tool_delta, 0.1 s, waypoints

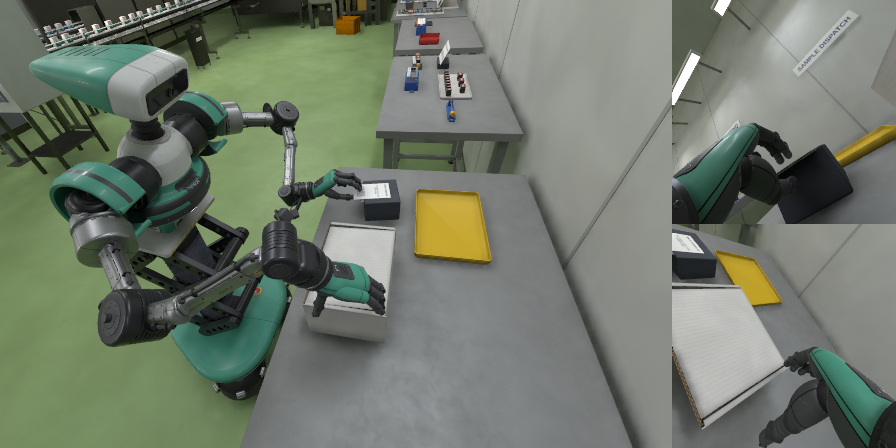R -24 515 329, -9 100 -2, 95 9 28, 96, tips 15 -9 124, 21 102 125, 4 102 125, -13 103 122, -28 102 104. L 13 610 801, 91 42 -1, -42 91 1, 25, tips 15 -27 125, 24 -67 125, 6 -67 125, -10 -40 66, -22 -39 59. Base. Camera 684, -5 68 73, 100 8 0

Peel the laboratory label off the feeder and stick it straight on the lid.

R500500500500500501499t499501500i500502499m500500500r500500499l500500500 L500500499500500500487t500493500i500507500m500507500r500500500l501500500 B500499501
